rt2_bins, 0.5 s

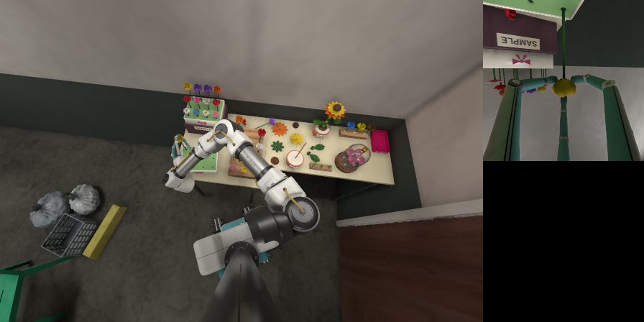R 625 138 202, 97 -7 -23, 18 86 48, 34, tips 0 -21 199, 19 13 200, -22 13 200. Base. Camera 30 -21 1177, 34 -12 -93, -34 -94 0

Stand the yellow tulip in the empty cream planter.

0 128 127 125 128 128 128 227 128 128 128 128 128 128 128 128 128 128 128 128
